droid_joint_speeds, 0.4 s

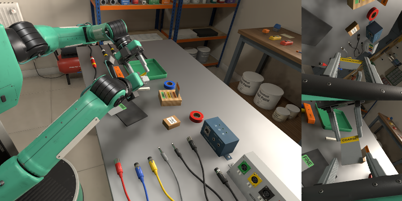R joints 68 -11 -63 78 -98 51 -69, 504 370 182, -10 91 -41, 65 37 66, 62. L joints -44 69 62 134 -99 60 134, 464 447 177, 75 -23 -61, 65 38 66, 50. Torso joints 570. Camera 816 -135 580, -35 70 -62, 86 50 7

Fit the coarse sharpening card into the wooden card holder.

[-0.01, 0.25, -0.03, 0.39, -0.21, 0.03, 0.62, 0.44, -0.01, 0.04, 0.02, 0.07, -0.27, 0.08, -0.22, 0.64, 0.000]
